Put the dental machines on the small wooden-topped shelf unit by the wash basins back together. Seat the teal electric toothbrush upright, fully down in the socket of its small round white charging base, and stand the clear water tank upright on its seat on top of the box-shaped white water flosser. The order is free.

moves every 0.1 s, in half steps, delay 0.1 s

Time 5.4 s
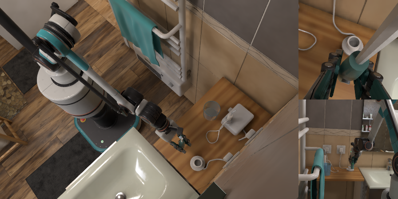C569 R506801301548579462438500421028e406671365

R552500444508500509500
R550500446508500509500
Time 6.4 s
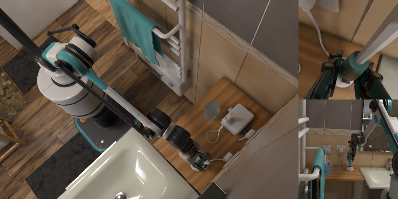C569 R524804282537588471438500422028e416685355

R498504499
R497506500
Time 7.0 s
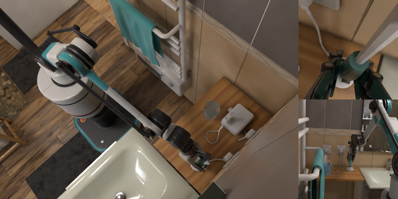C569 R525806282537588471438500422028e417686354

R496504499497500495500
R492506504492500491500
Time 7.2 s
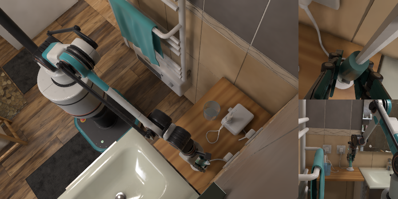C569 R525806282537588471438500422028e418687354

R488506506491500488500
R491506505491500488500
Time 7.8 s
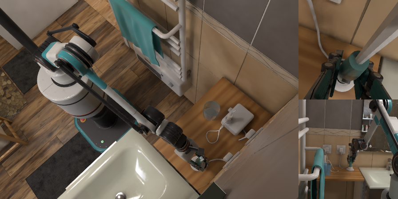C569 R523808283547580463438500421028e417685355

R493508502
R494510501498500499500
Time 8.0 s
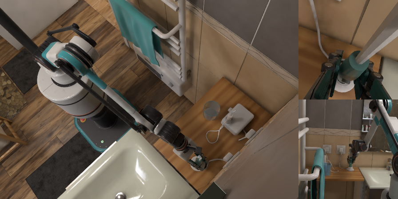C569 R523809284549578461438500421028e417685355

R496512499
R497510500
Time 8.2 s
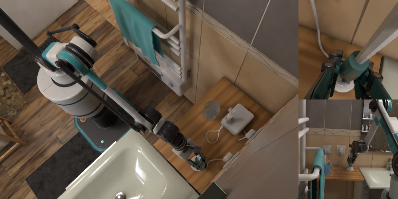C569 R522810284551577460438500421028e417686355

R497506500
hold
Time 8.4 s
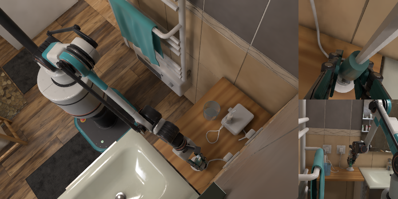C569 R522811284551577460438500421028e418687354

hold
R497500500500500500500
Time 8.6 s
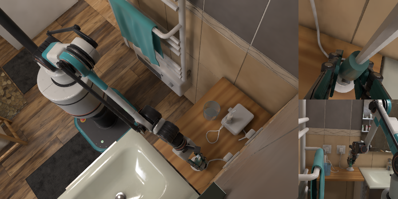C569 R522811284551576460438500422028e418687354

hold
hold
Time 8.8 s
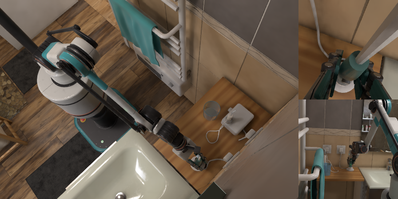C569 R522811284551576460438500422028e418687354

hold
R496500499500500500530
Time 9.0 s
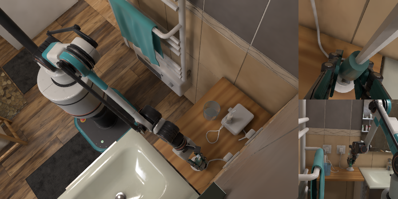C569 R522811284551576460438500422028e418687355

hold
hold
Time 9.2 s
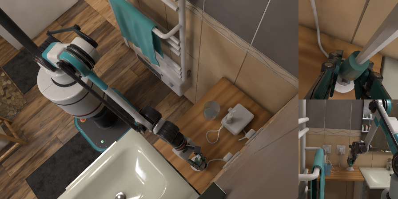C569 R522811284551576460438500422029e418687355

R498500499
hold
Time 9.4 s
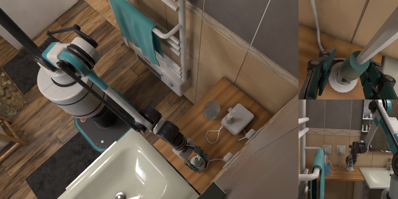C569 R522811284551576460438500422058e418687355

hold
R494498501
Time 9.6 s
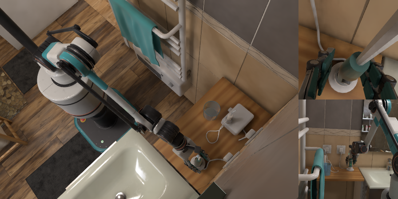C569 R522811284551576460438500422058e418687355

R487488507
R475472516501500498504
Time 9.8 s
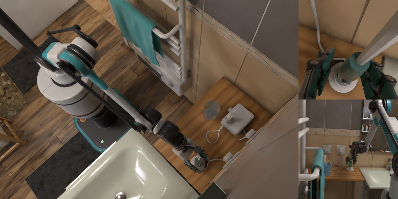C569 R522811284551576460438500422058e418686355

R462452526
R453436534500500500507
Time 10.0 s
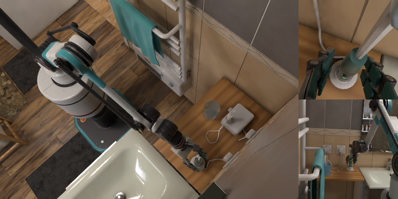C569 R520808286551576460438500422058e415683356

R452430541500498500500
R454432548500494500506
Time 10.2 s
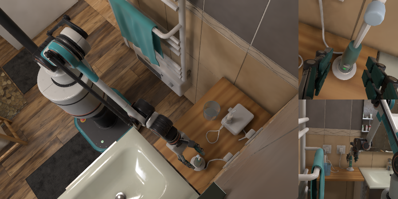C569 R515801290551576460438500422065e410677360

R463440563502486501500
R475452577502478501506
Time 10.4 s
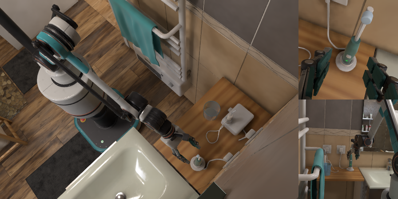C569 R510793295552576461440500420071e403670365

R490470584502470501500
R503484584500466503506
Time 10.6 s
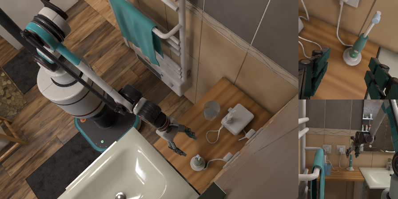C569 R507787304554577466446500416078e397665370

R512492578500464503500
R517496575503464502506
